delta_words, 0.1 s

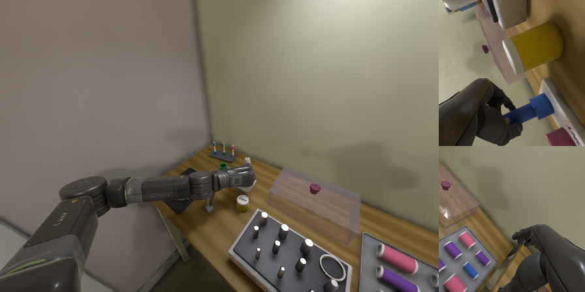R 464 242 30, 0 100 0, 41 0 91, 96, tips 15 -12 123, 21 106 124, 4 106 125, -13 107 122, -28 104 102. L 81 417 435, 34 32 88, -93 0 36, 10, tips 15 -29 124, 15 -64 125, 7 -45 62, -10 -42 56, -22 -42 51. Base. Head 24 25. Camera 500, -4 55 83, 100 7 0

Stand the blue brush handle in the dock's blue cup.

R right 0 L right 0 tipaway 0 close 2t501501500i500500500m500500501r500500500l500500500 B500500500
